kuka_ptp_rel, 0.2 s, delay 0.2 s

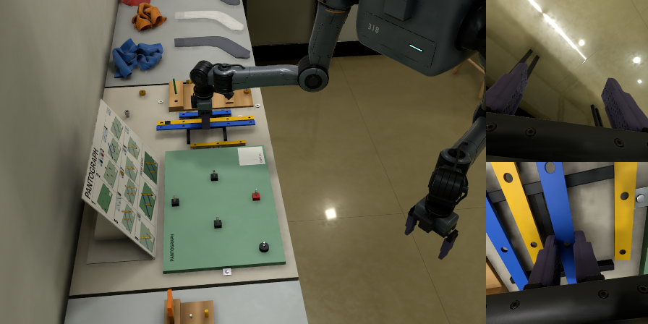R joints 2 2 45 87 17 -90 -26, 310 -550 41, 0 -1 -100, 58 81 -1, 21. L joints -31 -3 9 130 14 -99 -23, 242 308 128, 0 0 -100, 0 100 0, 94. Torso joints 536. Base. Camera 1179 676 1220, -48 -56 -67, -76 65 0

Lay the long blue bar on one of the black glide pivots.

R: PTP_REL {A1 -0.99, A2 0.13, A3 -6.90, A4 3.18, A5 3.49, A6 -2.24, A7 7.38}
R: GRIP(0.0)
L: PTP_REL {A1 -0.08, A2 0.00, A3 -0.06, A4 0.03, A5 0.00, A6 0.03, A7 0.05}
